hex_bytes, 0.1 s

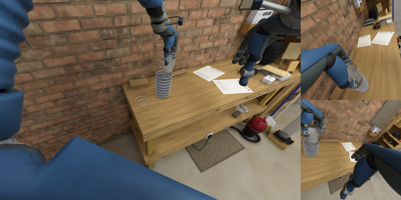R 385 251 450, 0 100 0, 38 0 93, 154, tips 26 -17 196, 37 167 199, 7 168 200, -22 168 194. L 126 336 743, 6 100 -4, -46 -1 -89, 75, tips 26 -21 198, 37 -122 200, 7 -122 200, -22 -116 194. Camera 673, 0 69 72, 100 0 0

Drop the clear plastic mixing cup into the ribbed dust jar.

8077FE7FE8008008000008008008008008008008008008008008008007C97E38078008008009BD800800800800800800800800800800800800
